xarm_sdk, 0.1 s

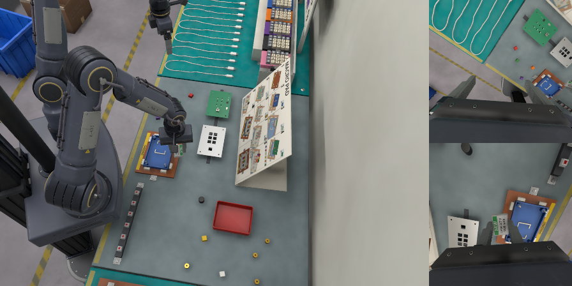R 392 -65 888, 0 -1 -100, -97 24 0, 33. L 472 303 1068, 0 0 -100, 0 -100 0, 110. Base. Camera 269 -674 1912, 21 49 -85, 93 -37 2
right.set_servo_cartesian([392.0, -64.6, 888.4, -179.8, -0.4, -103.9])
right.set_gripper_position(255)
left.set_servo_cartesian([472.0, 302.8, 1068.3, -180.0, 0.1, 0.0])
left.set_gripper_position(850)
base.move(0.0, 0.0, 0.0)

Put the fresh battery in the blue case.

right.set_servo_cartesian([364.6, -18.5, 887.3, -180.0, -0.1, -113.1])
right.set_gripper_position(0)
base.move(0.1, -0.1, 0.0)
